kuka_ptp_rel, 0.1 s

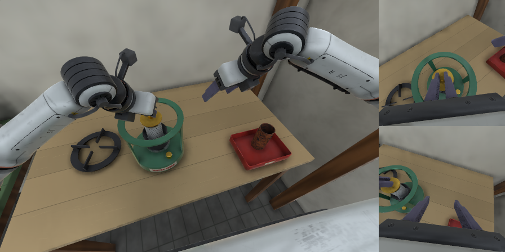R joints 71 54 -59 121 -116 86 45, 520 -197 270, 53 15 -84, 26 -96 0, 80. L joints 62 24 -59 114 -136 94 47, 518 31 230, 52 -23 -82, -41 -91 -1, 14. Torso joints 380. Base. Head -13 50. Camera 145 -17 584, 63 -14 -77, -22 -98 0

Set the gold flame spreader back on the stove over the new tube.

L: PTP_REL {A1 -0.19, A2 0.04, A3 -0.13, A4 -0.04, A5 -0.20, A6 -0.21, A7 -0.01}
L: GRIP(0.0)
